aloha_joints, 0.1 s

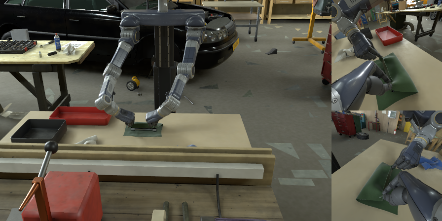R joints 17 57 -43 22 74 -98 -82, 504 -172 872, -45 1 -89, 4 100 -1, 0, tips 11 40 125, 17 48 125, 6 45 62, -10 43 56, -22 41 51. L joints -13 64 -5 5 46 -87 -78, 510 -31 874, -44 1 -90, 3 100 0, 0, tips 15 -38 125, 17 -52 126, 6 -45 63, -10 -43 56, -22 -42 51. Torso joints 673. Base. Camera 2168 138 1744, -90 -5 -43, -5 100 -1
[-0.235, 1.116, -0.090, 0.092, 0.810, -1.511, -1.366, 0.00, 0.015, -0.038, 0.125, 0.017, -0.052, 0.126, 0.006, -0.045, 0.063, -0.010, -0.043, 0.056, -0.022, -0.042, 0.051, 0.290, 0.999, -0.750, 0.385, 1.294, -1.713, -1.439, 0.00, 0.011, 0.040, 0.125, 0.017, 0.048, 0.125, 0.006, 0.045, 0.062, -0.010, 0.043, 0.056, -0.022, 0.041, 0.051, 0.673, 0.000, 0.000, 0.000]

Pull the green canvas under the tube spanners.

[-0.235, 1.117, -0.090, 0.092, 0.810, -1.511, -1.365, 0.00, 0.019, -0.072, 0.110, 0.023, -0.022, 0.110, 0.006, -0.045, 0.063, -0.010, -0.043, 0.056, -0.021, -0.041, 0.051, 0.293, 0.997, -0.750, 0.392, 1.293, -1.715, -1.436, 0.00, 0.018, 0.072, 0.110, 0.023, 0.021, 0.109, 0.006, 0.045, 0.063, -0.010, 0.043, 0.056, -0.021, 0.041, 0.052, 0.673, 0.000, 0.000, 0.000]
